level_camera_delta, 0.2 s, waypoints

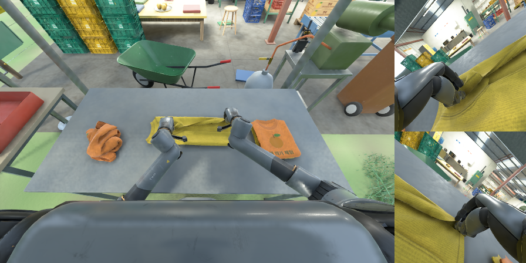R 172 617 469, 0 95 31, 0 -31 95, 1, tips 16 40 123, 24 57 125, 6 59 125, -14 59 121. L -144 612 403, -5 95 30, 12 30 -95, 1, tips 16 -39 122, 24 -56 125, 6 -59 124, -14 -59 121. Base. Head 0 58. Camera 649, 0 85 53, 100 0 0

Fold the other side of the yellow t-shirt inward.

R500500496489500500531t500482500i502513499m500513500r499507500 L500500497491500499532t502517501i502484500m500488500r499492499 B500500500 E499500
